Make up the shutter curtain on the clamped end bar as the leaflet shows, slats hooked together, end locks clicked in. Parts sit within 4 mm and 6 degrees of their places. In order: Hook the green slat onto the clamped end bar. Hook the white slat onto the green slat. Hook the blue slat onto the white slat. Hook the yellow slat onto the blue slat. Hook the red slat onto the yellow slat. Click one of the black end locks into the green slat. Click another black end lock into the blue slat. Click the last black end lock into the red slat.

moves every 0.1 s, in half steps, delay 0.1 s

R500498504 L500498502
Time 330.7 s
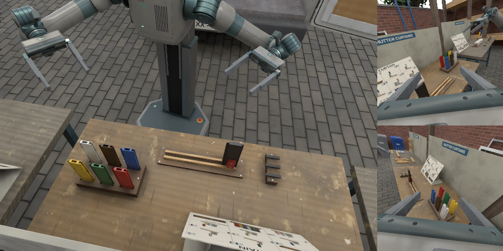C552 R399636412558546433426496433128e323656513 L550648423421526445444503583128e613679529

B499504496
B495514486
R502498502 B490528472
L508500503 B486541460
B484551451
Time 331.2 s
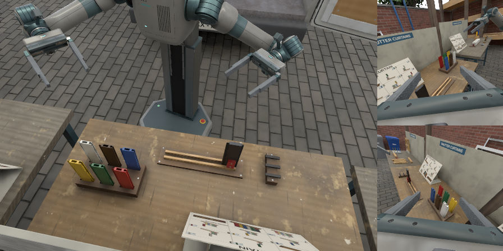C552 R398636416554546430422496437128e328656519 L549648418418527450449503586128e618679523

B483556446
B483557445
B484553448
B486546454
B488536464
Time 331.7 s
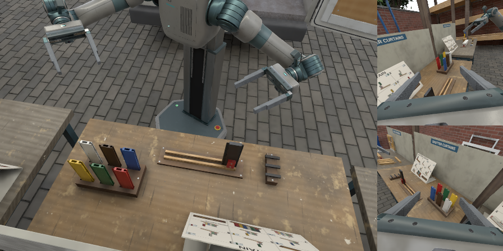C552 R405636429539547421411496454128e354656544 L554648402409526467466503594128e640679491

B492524476
hold
hold
hold
hold
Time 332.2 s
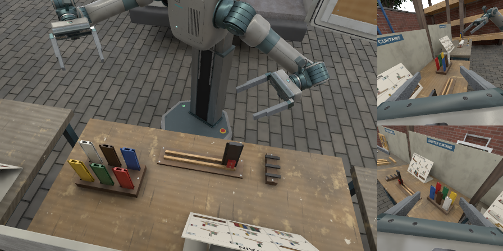C552 R406636432535546419409496459128e365656553 L552648397408526472472503596128e646679478

hold
hold
hold
hold
hold
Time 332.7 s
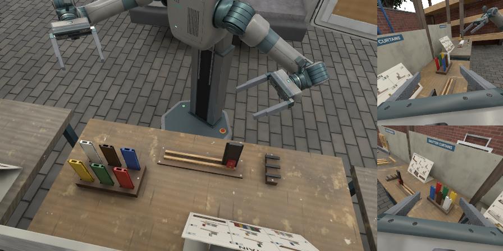C552 R406636432535547419409496459128e365656553 L553648397408526472472503596128e646679478

hold
hold
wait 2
L498498502
L492496502500502500500
L488496500498504500500
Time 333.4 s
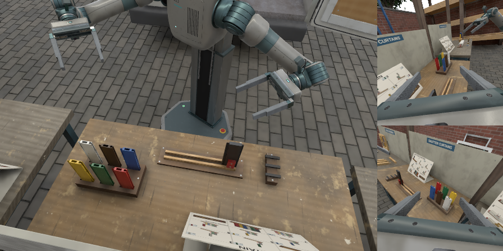C552 R406636432535546419409496459128e365656553 L553648397408526472472503596128e646679478

L482496499498506500500
L477494496496508503500e490506469
L471492495496510503500e487508462
L467492496496512503500e485506456
L461490497496512501500e484502450
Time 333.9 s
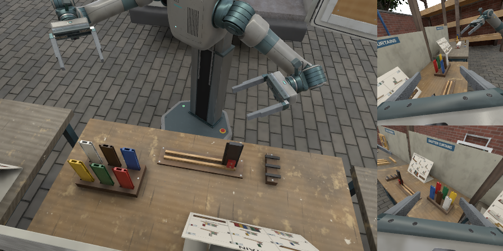C552 R406636432535546419409496459128e365656553 L548647396406524477478504597128e644680473

L456488496496514501500e485500444
L452488495494516501500e482496440
L450486495494516499500e481492434
L446484496492518500500e478490431
L444482496491518498500e478486427
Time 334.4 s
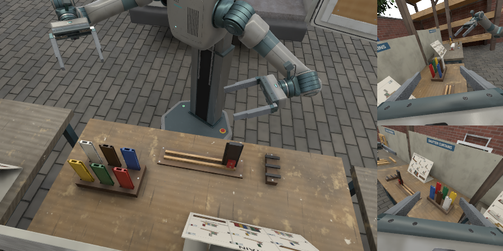C552 R406636432535546419409496459128e365656553 L537645394404523488489508599128e641680461

L442480497491520498500e477482425
L440480497489520496500e475476423
L441478499489520496500e475470423
L441478499489520494500e475464421
L443478501488518492500e475458423
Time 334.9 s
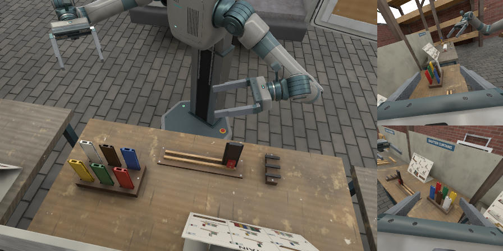C552 R406636432535546419409496459128e365656553 L524641393403526501505515599128e635675444

L445480500488518492500e476454427
L447482500488518490500e476448429
L449486502488518490500e477444433
L452492503489516488500e480440439
L456498504489516486500e481438445
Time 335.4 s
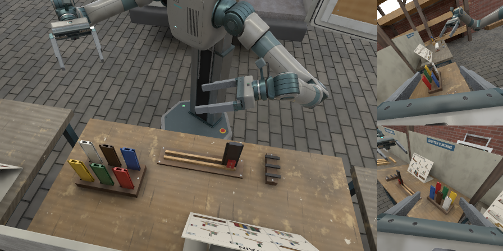C552 R406636432535547419409496459128e365656553 L511638392407533513522523595128e630665427

L459506508491514485500e482436450
L465514507493514483500e485436456
L471522508497510482500e489438463
L478524504497510482500e492440469
L484528503499508482500e497440476
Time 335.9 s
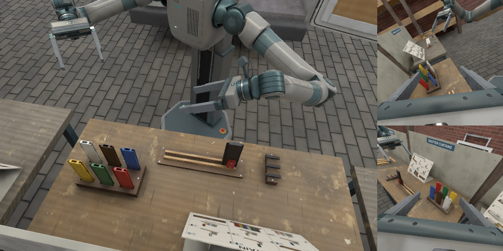C552 R406636432535546419409496459128e365656553 L503641393414546521535524591128e627651417

L494530499499506482500e496444480
L502534498499502482500e502444487
L509534494499500482500e502448491
L516534489499500482500e509446496
L524534485499498484500e506452499
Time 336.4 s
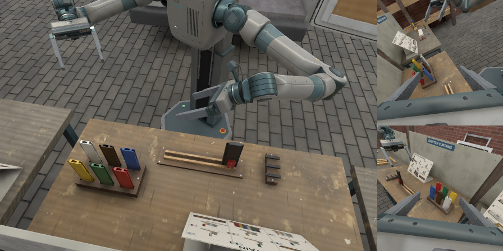C552 R406636432535546419409496459128e365656553 L502648392422558523541519589128e627637413

L531534484499496484500e511454504
L537534483501494484500e514460508
L543534481501492484500e516462509
L547532479501492485500e517468513
L551532480501492485500e517472515
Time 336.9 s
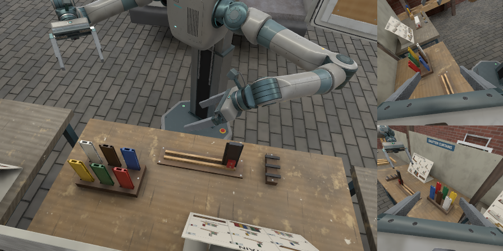C552 R406636432535546419409496459128e365656553 L510657387429567521540514591128e630626415

L553532482502490487500e517472515
L553530482502490487500e518476517
Re501502496 L556530483502488489500e520482521
L556528485504488491500e520486521
L557528487504488491500e523492522
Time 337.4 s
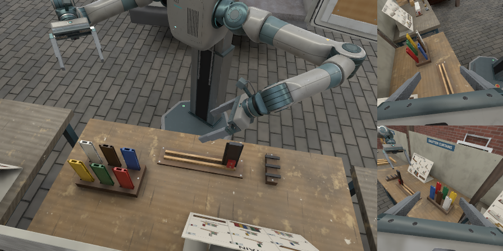C552 R406636432535546419409496459128e365656553 L521664382434573517534509594128e635618419

L561530488505488493500e523490526
L555528491505490493500e521496522
L549524492503490493500e516496519
L544522496503490495500e513502516
L540520498503492495500
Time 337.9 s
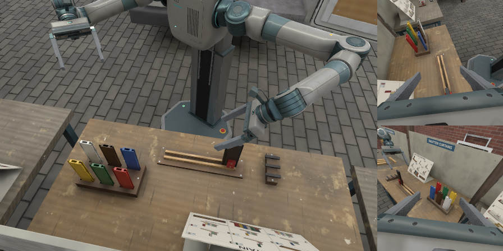C552 R406636432535546419409496459128e365656553 L533670379436575514526504596128e640616426

L536518499504492497500
L533516500504494497500
L529514501504494497500e511504512
L523512502502494498500e508504511
L516508501e505506507
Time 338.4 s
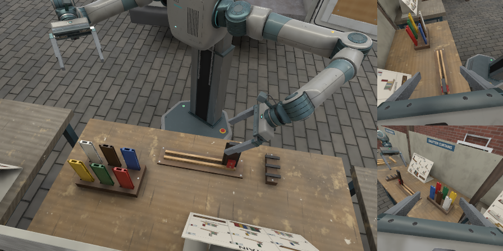C552 R406636432535546419409496459128e365656553 L541674379437576513521501598128e643615430

L513506502502496500500e503502504
L509502502e500502500
L505500503e502502502
hold
hold
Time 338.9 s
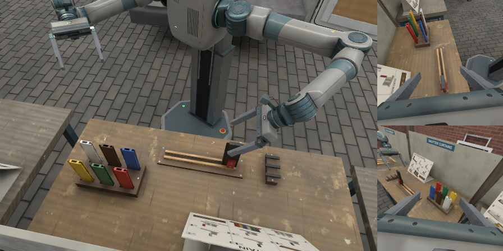C552 R406636432535546419409496459128e365656553 L543676378437576512518500598128e645615432

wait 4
L501496504
L499494506
hold
L499496504
hold
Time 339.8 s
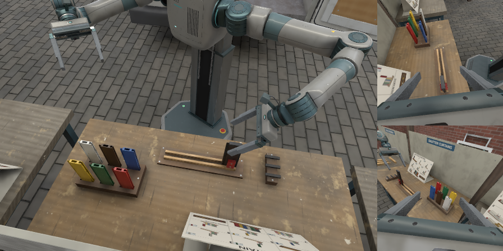C552 R406636432535546419409496459128e365656553 L543676379437576512518500598128e645615432

hold
L475498499500500500496
L448498494500500500488
L416496488
L395496482498500502492
L382496480
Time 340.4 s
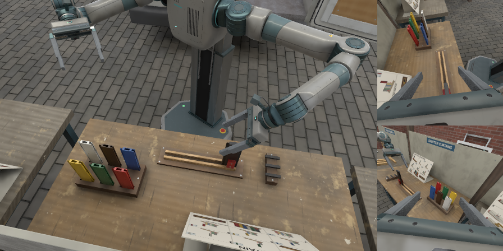C552 R406636432535546419409496459128e365656553 L533675377437576512519499598108e641618427

L378496481498500502492
L378494481500500502500
L376494481500500502493
L376494481
L376496481499500504492
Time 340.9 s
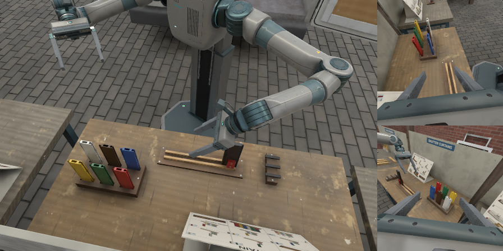C552 R406636432535547419409496459128e365656553 L506675372436575513519499598093e624625409

L378496481e398522438
L378496481499498504492e395518443
L378494481e392516447
L378494479498498502492e389516452
L378496479498500502500e384516457
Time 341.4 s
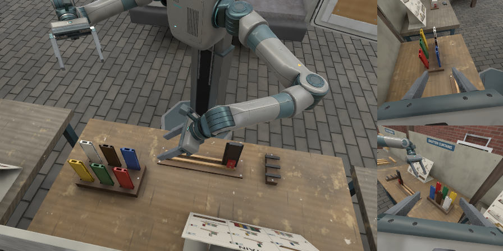C552 R406636432535547419409496459128e365656553 L478675367434574513519499598069e602631396

L378496479498500502493e383512464
L378496481e382508470
L378494481499498504492
L378494481
L378496479498498502492
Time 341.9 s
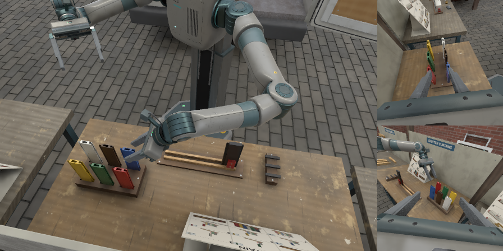C552 R406636432535546419409496459128e365656553 L450674361433573513519500598054e576633388

L378496479498500502500
L380498480498500502495
L389508483
L402520486500498502500
L431530493
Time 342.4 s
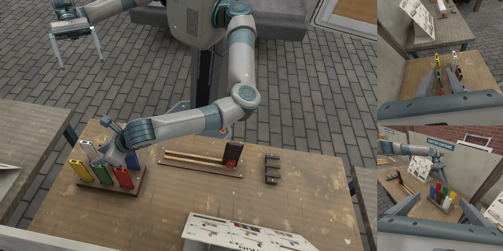C552 R406636433535546419409496459128e365656553 L423675357432572514520500598041e547634386

L461534497498498502500
L485528499e479512506
L496518501
hold
hold
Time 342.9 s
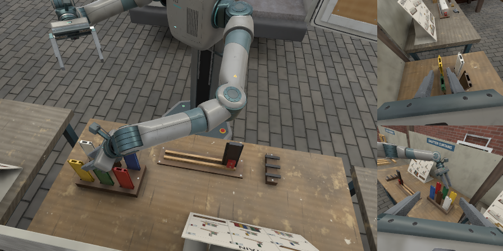C552 R406636433535546419409496459128e365656553 L415681356431572513519500598041e537637388

hold
L502498502
hold
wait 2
L504498501
hold
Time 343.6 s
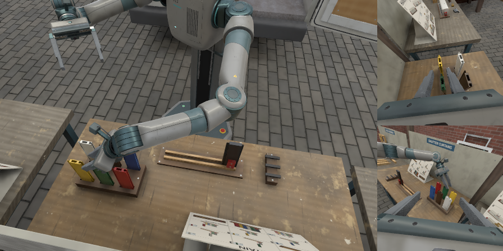C552 R406636433535546419409496459128e365656553 L415681356431572513519500598041e537637388

hold
hold
L505516503500500500494
L509534504500502500488
L511552504
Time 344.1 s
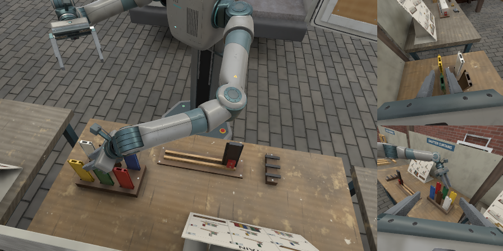C552 R406636433535546419409496459128e365656553 L416683356431572513519500598029e537637388

L509554504502502502497
L507548505
L503534504
L502518502
hold
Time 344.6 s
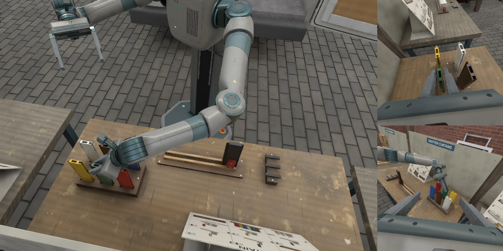C552 R406636433535546419409496459128e365656553 L417694356431571515520499598026e538644389

hold
L502498502498500500474
hold
hold
hold
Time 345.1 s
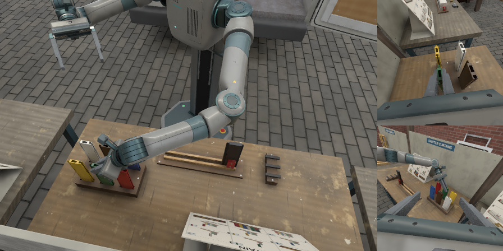C552 R406636433535546419409496459128e365656553 L417694356431571514520500598012e538644389

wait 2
L501472504
L501444504
L500408502e494450491
L502390502
L502378502
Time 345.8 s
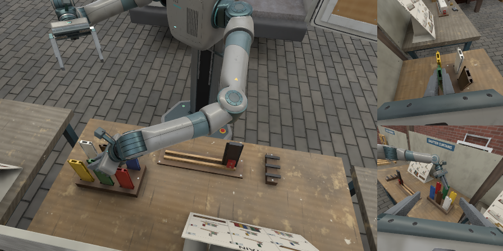C552 R406636432535546419409496459128e365656553 L417684356431571514520500598012e538640389

L501374504
L501372504
Re501500496 L503372504e482430499
L507374505
L520380506
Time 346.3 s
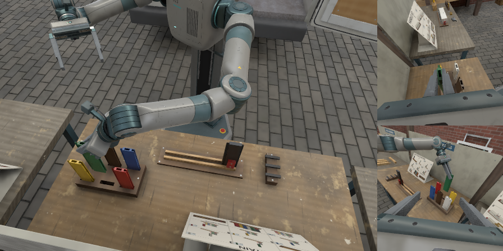C552 R406636433535546419409496459128e365656553 L417656356431571514520500598012e538626387

L552408514
L587440520
L613472525502500500500
L623488527
L626498529e620506501
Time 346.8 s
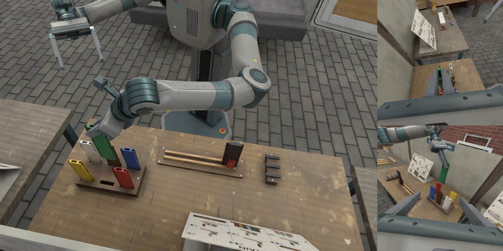C552 R406636433535546419409496459128e365656553 L432640359431571513519500598012e550617386

L624500531
L624500531
L624500531
L624498531500500500500
L624498531
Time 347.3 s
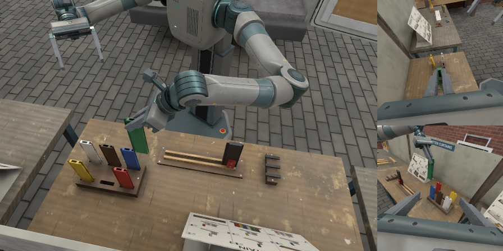C552 R406636433535546419409496459128e365656553 L460640366431571513519500598012e579619388

L624498531
L624500531
L622500531
L622500529
L622498529
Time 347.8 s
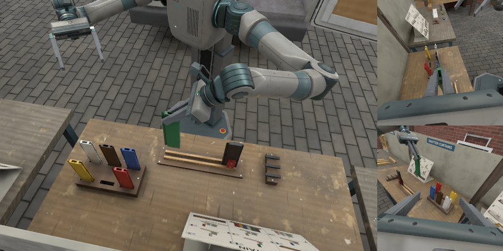C552 R406636432535546419409496459128e365656553 L488640372431571513519500598012e605620397

L622496531
L622498531
L622498531
L616500529
L605502527
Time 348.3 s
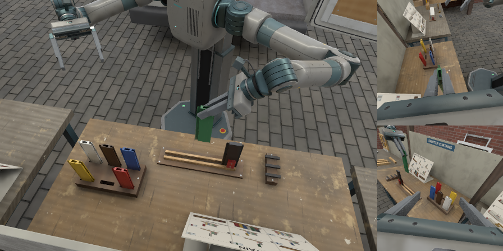C552 R406636432535546419409496459128e365656553 L516640378431571513519500598012e628619412

L584508523e554496557
L562510516e539500541
L537516511e521504524
L515516505
L503516504
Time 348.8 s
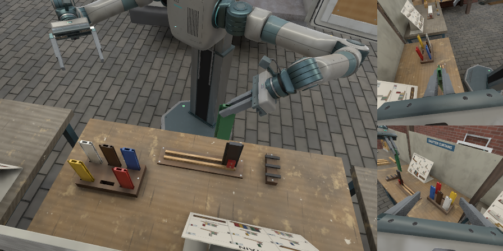C552 R406636432535546419409496459128e365656553 L531643381431571513519500598012e640618425

L499510504
L499504504500498498500
hold
hold
hold
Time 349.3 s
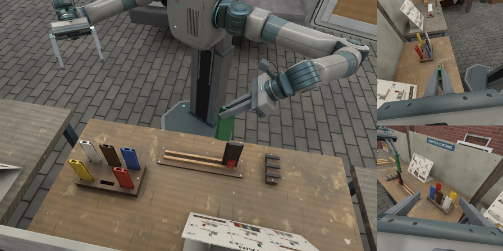C552 R406636432535546419409496459128e365656553 L531645382431572513518500598012e641618426

hold
hold
hold
L499498504
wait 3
L498502502
L500508502
L500512502
L500514502
L501514504
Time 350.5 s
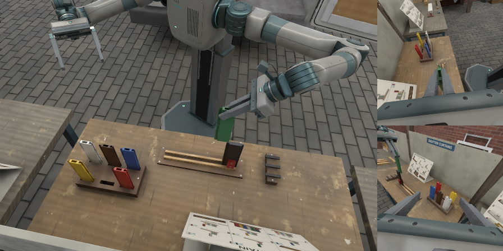C552 R406636432535546419409496459128e365656553 L531647381431572513518500598012e641618426

L501514504
L501512504
L498512502
hold
hold
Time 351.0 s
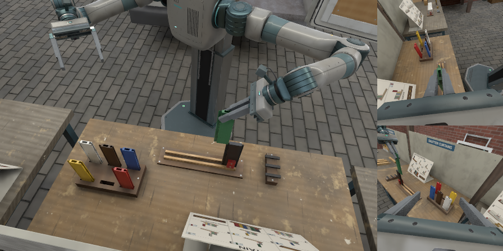C552 R406636432535546419409496459128e365656553 L531650381431572513518500598012e641618427

L501498504
L501498504
hold
L501502504
L500522502
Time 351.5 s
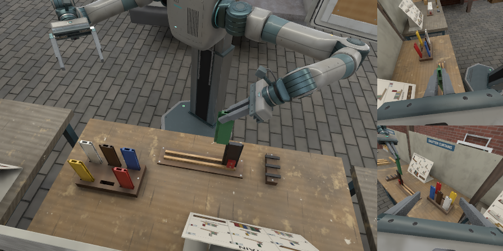C552 R406636432535546419409496459128e365656553 L531651381431572513518500598012e641618427

L500548502
L500574502500500502500
L501590504
L501598504
L499600504
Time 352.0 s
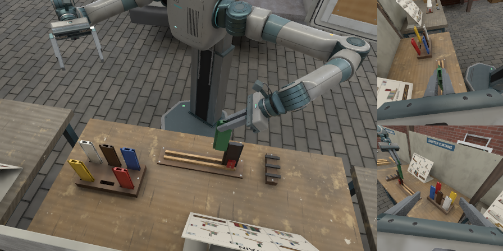C552 R406636432535546419409496459128e365656553 L531665381431571513518499598012e642618428

L499600504
L501594504
L501578504
L501562504
L501548504
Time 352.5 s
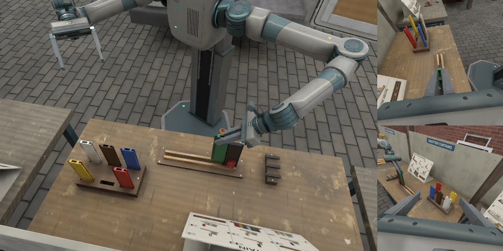C552 R406636432535546419409496459128e365656553 L531686382431571513518500598012e641619427

L500538502
L500526502
L500514502500500500526
hold
hold
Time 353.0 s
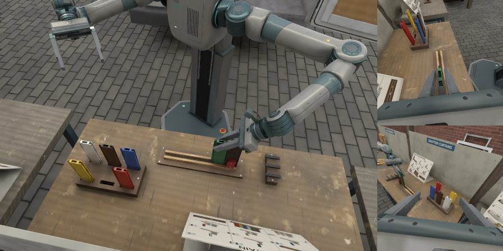C552 R406636432535546419409496459128e365656553 L531693381431571513518500598038e640620425

hold
L499498504
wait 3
L493472503
L483446505
L469414506
